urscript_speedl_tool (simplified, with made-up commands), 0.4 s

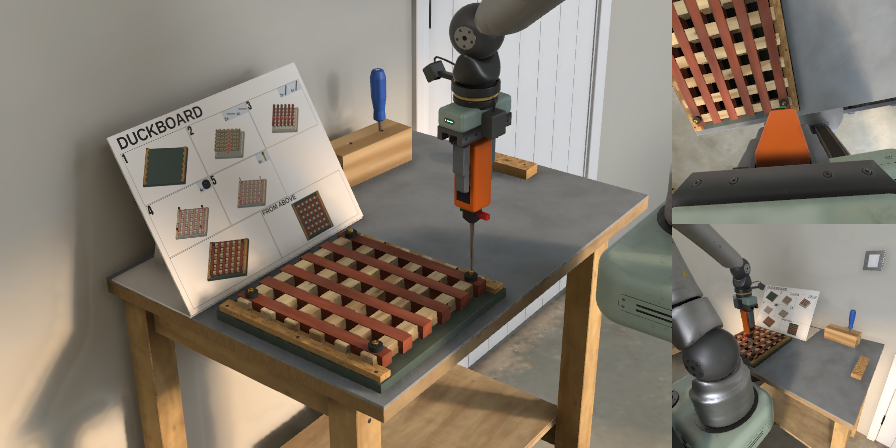R 179 687 1452, 0 100 0, 73 0 69, 42. Base. Camera 897, -2 46 89, 100 4 0

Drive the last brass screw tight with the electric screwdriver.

speedl(in_tool([-0.001, 0.001, 0.004, 0.00, 0.00, 0.00]), a=5)
rq_move(181)
set_base([0.000, 0.000, 0.000])
